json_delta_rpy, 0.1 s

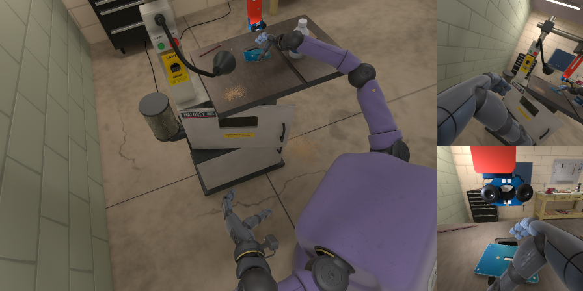R 867 -385 977, 57 33 -75, 58 -81 8, 83, tips 17 -16 101, 26 97 104, 7 97 104. L 462 276 1097, 14 -88 -46, -98 -17 3, 83, tips 17 11 104, 26 -92 107, 7 -92 107. Camera 340 440 1707, 41 -35 -84, -77 -62 -11

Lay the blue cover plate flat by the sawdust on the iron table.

{"right": {"position": {"x": 4.1, "y": -2.3, "z": -7.6}, "rotation": {"roll": 0.4, "pitch": -0.6, "yaw": 1.0}}}
